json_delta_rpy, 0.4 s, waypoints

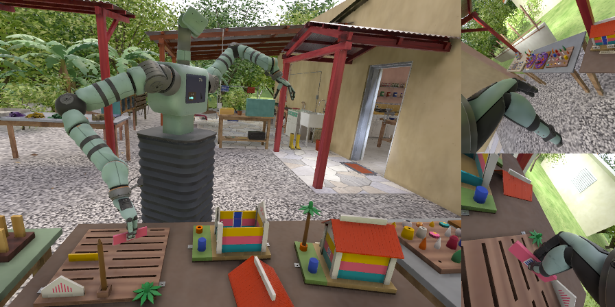R 166 -546 813, -1 -1 -100, 86 -50 0, 2, tips 13 32 104, 17 46 106, 4 47 105. L 433 354 1231, 0 0 -100, -100 0 0, 81, tips 13 10 103, 18 -89 104, 3 -90 105. Base. Camera 679 -1042 1280, -35 90 -27, 92 38 6

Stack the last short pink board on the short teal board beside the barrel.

{"right": {"position": {"x": 92.7, "y": 86.6, "z": 41.3}, "rotation": {"roll": 0.3, "pitch": -0.1, "yaw": 24.7}, "grip": 0.00, "thumb": {"thumb_x": 1.2, "thumb_y": 12.3, "thumb_z": -4.3}, "index": {"index_x": -0.6, "index_y": -8.5, "index_z": -3.1}, "middle": {"middle_x": -0.7, "middle_y": -3.5, "middle_z": -1.4}}, "left": {"position": {"x": 0.3, "y": -0.3, "z": -0.1}, "rotation": {"roll": -0.1, "pitch": 0.1, "yaw": 0.0}}}
